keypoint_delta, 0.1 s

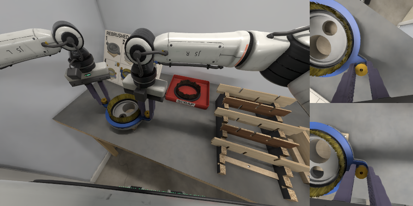R -30 351 246, 0 100 0, 94 0 -33, 25. L -233 351 321, 1 100 0, -93 0 -37, 25. Base. Head 5 49. Camera 446, 0 76 66, 100 0 0

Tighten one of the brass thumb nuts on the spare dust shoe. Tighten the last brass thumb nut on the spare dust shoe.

R500500500523500492476500508 L500500500522500510476500491 B500500500 E500500
